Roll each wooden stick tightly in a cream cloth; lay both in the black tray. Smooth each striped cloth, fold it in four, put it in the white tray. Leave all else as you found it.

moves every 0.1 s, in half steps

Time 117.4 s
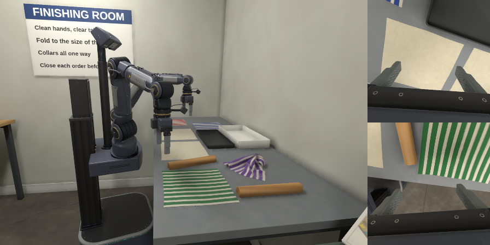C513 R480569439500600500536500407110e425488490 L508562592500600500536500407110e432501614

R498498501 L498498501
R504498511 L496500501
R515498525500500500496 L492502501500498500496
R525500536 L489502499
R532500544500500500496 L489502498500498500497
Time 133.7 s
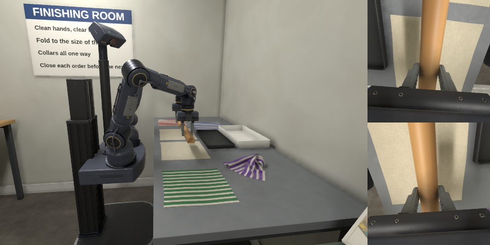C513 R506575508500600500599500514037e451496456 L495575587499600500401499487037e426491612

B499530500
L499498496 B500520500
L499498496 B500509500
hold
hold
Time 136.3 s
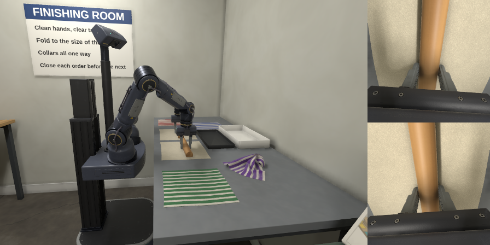C513 R505598517500600500599500514037e460501466 L493598596500600500401500486037e434495621

hold
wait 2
R497498499 L500500500
R497500499
R498500501501500497500 L498500501
L497500499
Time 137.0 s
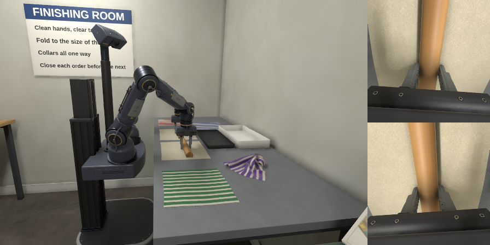C513 R505598517501600500599499514037e460501466 L494598596500600500401500486037e434495621

hold
hold
hold
R497500499500500500515 L498500501502500499515
hold
hold
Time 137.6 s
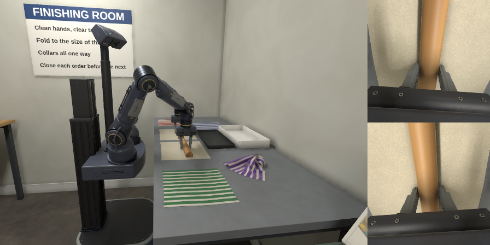C513 R505598517501600500599499514046e459501465 L494598595500600500401500486037e434495621

hold
R498498501
hold
hold
hold
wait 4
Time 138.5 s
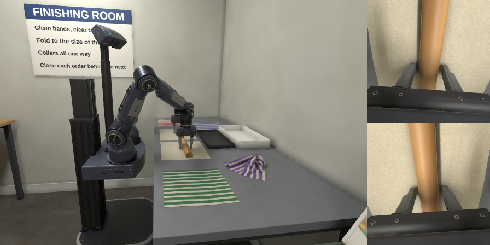C513 R505598517501600500599499514052e459501465 L494598595500600501401500486052e434495620

R498476501 L499476503
R499454503 L499454504
R500448506 L498448505
R502456512 L500458506
R507468532 L506470513
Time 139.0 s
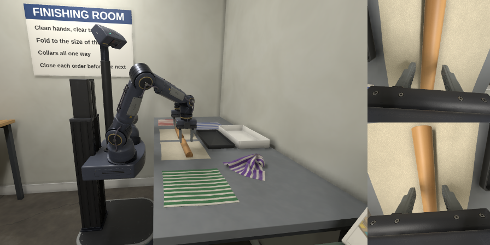C513 R506588519501600500599499514052e456499466 L494588597500600501401500486052e429493621

R514476552500500500495 L510480524500500500495
R519482576 L517486532
R522486590500500500492 L521488537500500500492
R521490594 L524492538
R521494592500500500497 L525496536500500500493
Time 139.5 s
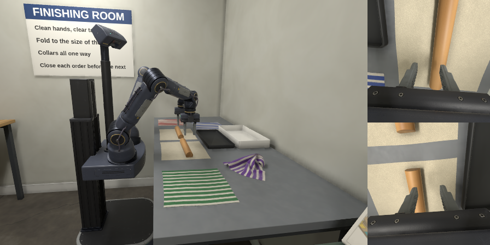C513 R511584541500600500599500514041e468503477 L500585606500600500401500486041e430494622

R520498595e554530564 L526498533
R515504594502500499497e548532566 L527504531500500500497
R513510593 L529508528
R511516595500500500497 L529512528500500500497
R511520587 L525514525
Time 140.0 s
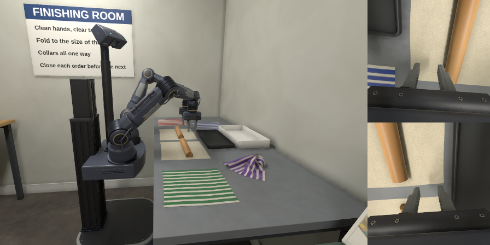C513 R516587567499600500599501514035e480511497 L508587615500600500401500486035e436497624

R510520573501500497500 L522518522
R506520549 L518518515
R504524530 L511520509
R503526516 L506524506
R501528510500500500497 L504530505501500497497
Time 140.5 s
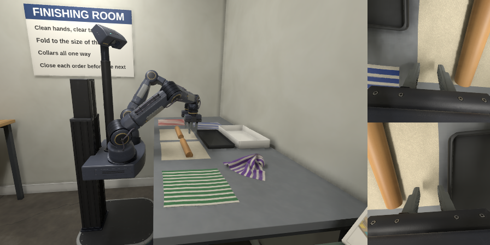C513 R518593578500600500599500514035e484518509 L512594618500600500401500486035e441500625

R500528506 L503528503
R501522502 L502522499500500500500
R499512498 L499510498
hold
R497498499
hold
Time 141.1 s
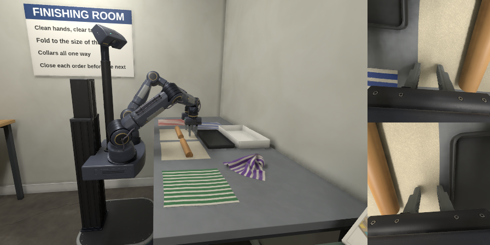C513 R518598579500600500599500514032e485520510 L512598619500600500401500486032e444501626

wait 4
R499498496
L499498496
R499500498
hold
hold
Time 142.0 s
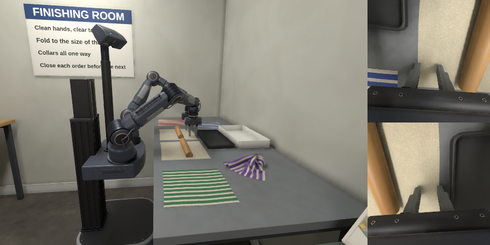C513 R518598579500600500599500514032e485520510 L512597618500600500401500486032e444501626

L499500498
R499504498 L500504500
R499510498 L498510501
R499510498 L497510499
R497508499 L497506499
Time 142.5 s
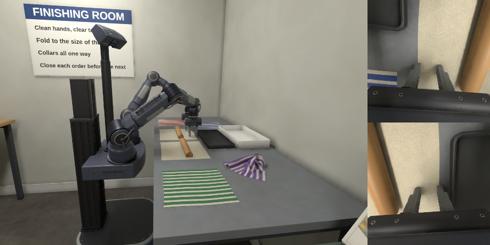C513 R518599579500600500599500514032e485520510 L513599618500600500401500486032e444502626

R497506499
hold
R499504498
R497504499500500500496 L497504499500500500496
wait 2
R499502498
R499502498500500500496 L497504499500500500496
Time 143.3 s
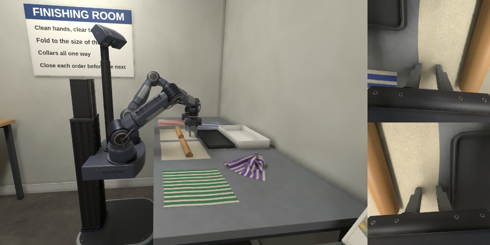C513 R518599579500600500599500514028e485520510 L513599619500600500401500486028e444502626

R497504497
R495504498499500498495 L495502498500500500495
R493504498 L493502498
R493504498500500500497 L493504498500500500497
R492502496 L493504498
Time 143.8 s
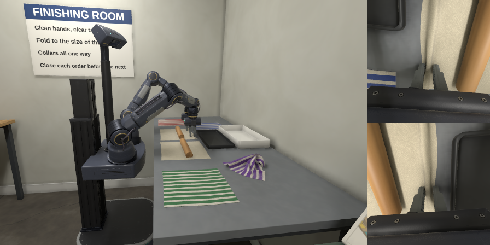C513 R517599579501600500599499514016e485520510 L512599618500600500401500486016e444502626

R492504496500500500496 L493504498500500500496
R493504498 L491502499
R493504498500500500496 L493504498500500500496
R493504498 L493504498
R493504498 L493504498
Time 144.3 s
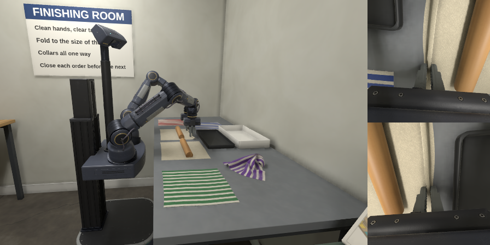C513 R516599578501600500599499514007e485519509 L511599618500600500401500486008e443501626

R490504497 L491502499
R490504497 L490504497
L491504499
R495504498
hold
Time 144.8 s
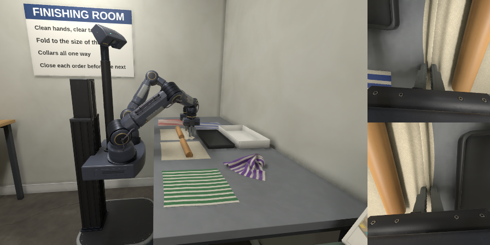C513 R515599578501600500599499514007e484518509 L509599618500600500401500486008e442500626

hold
hold
R495496498 L495496498
R493488498 L493488498
R493480498 L493480498
R493476498 L490476497
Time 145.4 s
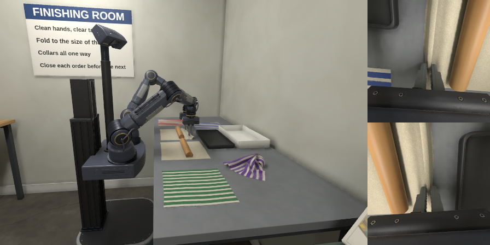C513 R514596578500600500599500514007e483517509 L508596618500600500401500486008e440500626

R489474498 L488472496501500497500
R484474497501500496500 L484472497502500495500
R480474496501500491500 L482474498502500493500
R477478495501500491500 L480478496501500491500
R477482495501500491500 L477482495501500491500
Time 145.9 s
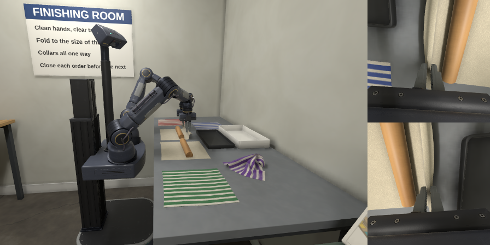C513 R509590577506600501599494514007e479512506 L504590617506600501401506486008e432496625

R477486495501500489500 L477486495501500491500
R477488495502500489500 L475488496502500489500
R475488496502500489500 L475488496502500487500
R479490494501500491500 L480490496501500489500
R484494497502500493500 L484494497500500494500
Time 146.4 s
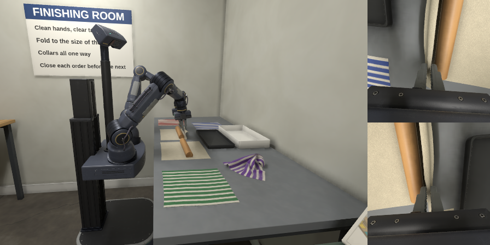C513 R504587577516599502598484514007e474506504 L498587616516599502402516486008e421492625

hold
hold
R499498498
L497498499502500499500
hold
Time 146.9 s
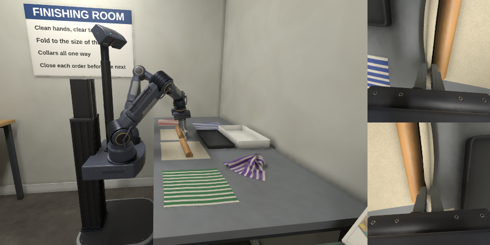C513 R503587577517599503598483514007e473505503 L498587616517599503402517486008e419492625

hold
R493498498500500494500 L495498498501500496500
R489498498501500489500 L489498498501500489500
R484496495502500487500 L484496497501500485500
R484498495501500485500 L484496497501500485500
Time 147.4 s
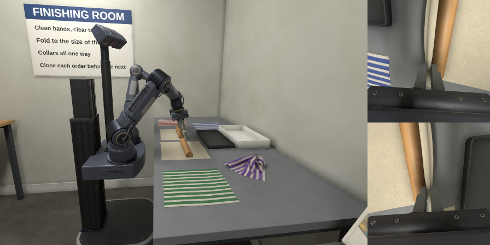C513 R501587576524597503596475514007e470503503 L495587616525597503404525486008e414491624

R482500498502500482500 L482498496501500485500
R482502496503500484500 L480502496503500484500
R480504496503500484500 L482506496503500484500
R482508496501500485500 L482508496501500485500
R484510495501500485500 L482508498501500485500
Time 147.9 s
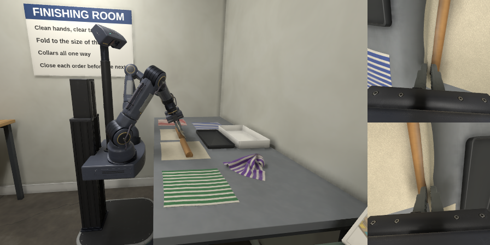C513 R496588576539592505591461513007e464498504 L491588615539592505409539487008e405490623

R484508497503500484500 L484508497503500484500
R487506498502500487500 L488508496502500489500
R490506497501498491500 L490506497501500491500
R495504498
L497500499501500497500
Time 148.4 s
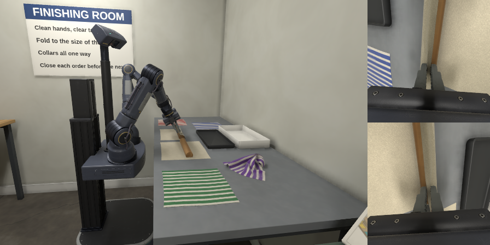C513 R494590575546588507587453513007e461497505 L488590615546588506413547488008e401490622

hold
hold
hold
R497500499501502497504 L495498498500500500504
R495502498501502497510 L495500498500500500510
R492502496 L492502496
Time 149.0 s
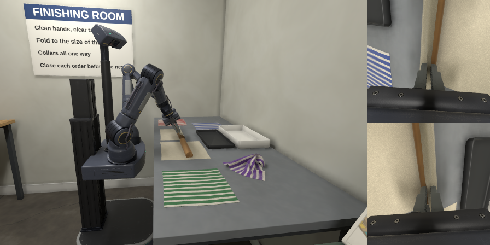C513 R494590575547588507587452512007e460496506 L488590615547588506413547488010e400490622

R492502496500500500516 L492502496500500500514
R491502499 L493500498
R491502499500500500507 L491502499500500500506
R492504496 L490504497
R492504496500500500503 L490502497500498500504
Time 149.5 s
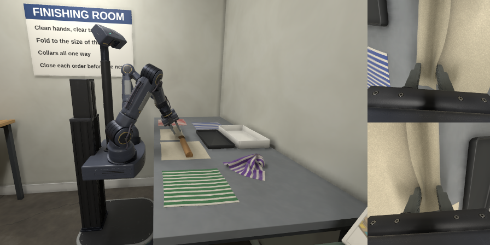C513 R492591575547588507587452512030e460496506 L486591615547588506413547488030e399490622

R493502498 L492502496
R493500498 L493500498
hold
hold
L499500498
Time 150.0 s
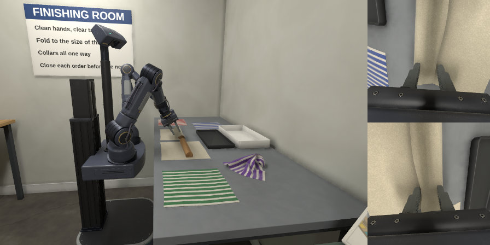C513 R491592575547588507587452512033e459496506 L485592614547588507413547487034e399490622

hold
hold
hold
R489498498500500506500 L489496499500500506500
R480496496499500515500 L480494498499502515497
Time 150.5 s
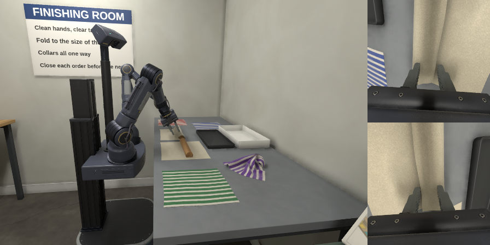C513 R490592575544590506589455512033e460496506 L484591615544590506411544487034e398490622

R473492496496500520500 L475492494498502520500
R472492497498500524500 L472494493497500522500
R471498495496500527500 L473498494496500525500
R475502494496500527500 L475502494496502527500
R475510496495500529500 L477508495496500531500
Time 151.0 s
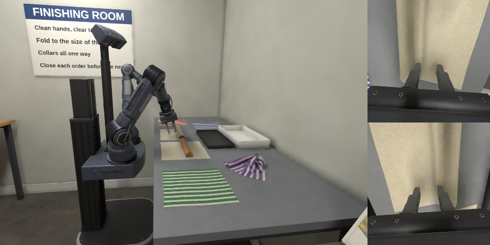C513 R483591574524597503596475513033e463498503 L478591613525597503404525487031e400490622

R478516497496500531500 L477516495496500531500
R482520496497500528500 L482522498496500527500
R488522496496500520500 L489522498498500520500
R495522498497500516500e529524505 L495520498499500515500
R502520499499500509500e524522502 L502518499499500511500
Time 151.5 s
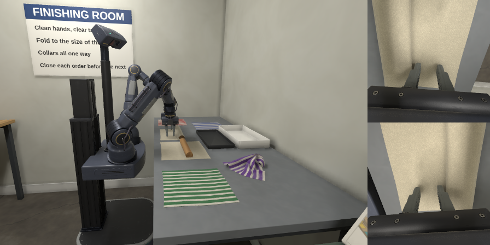C513 R480597573501600500599499514033e471504503 L474597613501600500401501486031e411490624

R508512499 L509512501
R513502502501500502500 L511504501
R517498501 L515498501
R517500501 L520498502
R517500501 L517498501
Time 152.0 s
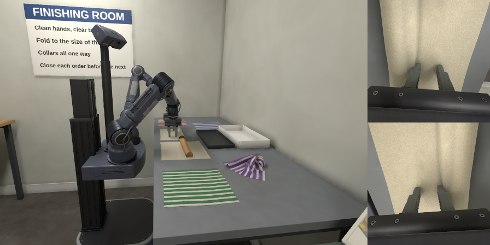C513 R483598574499600500599501514033e474507503 L478598614500600500401500486031e417491624

R513498502 L511498501
L506498500
L502498499
hold
hold
hold
